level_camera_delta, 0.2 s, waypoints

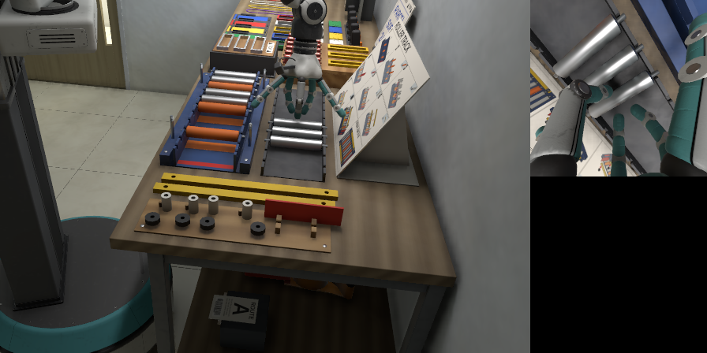R 120 562 1137, -2 98 -21, 9 21 97, 38, tips 0 -28 147, 112 -37 129, 16 22 146, -15 21 147, -111 -36 131. Base. Camera 1425, 3 56 83, 100 -6 0

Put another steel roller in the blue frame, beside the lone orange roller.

R500527500500500500499i500500500m500500500r500500500l498500498 B501501500
